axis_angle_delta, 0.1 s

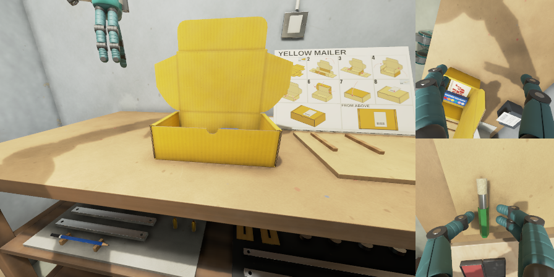R 521 -462 36, 0 -1 -100, 100 -6 0, 39, tips 0 -27 145, 12 29 146, -12 28 146. L 584 313 209, 0 0 -100, 89 45 0, 126, tips 0 75 145, 12 -74 147, -12 -74 146. Base. Head 10 20. Camera 189 16 159, 93 16 -34, 17 -99 0

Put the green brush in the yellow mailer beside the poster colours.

right position: 0.0 0.0 -1.0; rotation: 0.12 -0.99 -0.06 0.1; gripper: 3.0; thumb: 0.0 0.5 0.0; index: 0.0 -0.4 0.0; middle: 0.0 -0.4 0.0
left position: 0.0 0.0 0.0; thumb: 0.0 -0.1 0.0; index: 0.0 0.0 0.0; middle: 0.0 0.0 0.1
base: 0.0 0.0 0.0
